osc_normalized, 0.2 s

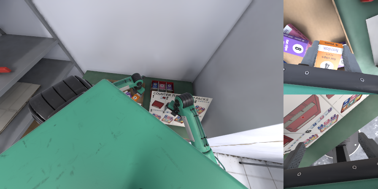R 424 24 1010, 0 0 -100, 0 -100 0, 110. L 426 351 936, 3 0 -100, -2 -100 0, 48. Base. Camera 107 46 1657, 40 33 -85, 64 -77 0

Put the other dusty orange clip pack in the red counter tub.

[0.000, 0.000, 0.000, 0.000, 0.000, 0.000, -1.00, 0.139, 0.068, 0.006, 0.005, -0.012, -0.479, 0.31, 0.000, 0.000, 0.000]
